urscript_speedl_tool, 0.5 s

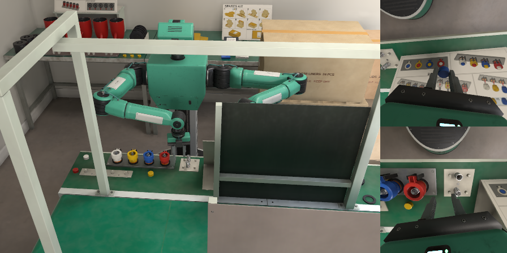R -76 1207 1522, -1 100 0, 100 1 8, 39. L 240 1160 1529, -8 98 -20, 94 0 -35, 28. Base. Camera 1293, -1 56 83, 100 2 0

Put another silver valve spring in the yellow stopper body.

speedl(in_tool([-0.026, 0.076, 0.021, 0.00, -0.01, -0.15]), a=5) # right
rq_move(164) # right
speedl(in_tool([0.000, 0.000, 0.000, 0.00, 0.00, 0.00]), a=5) # left
rq_move(254) # left
set_base([0.000, 0.000, 0.000])
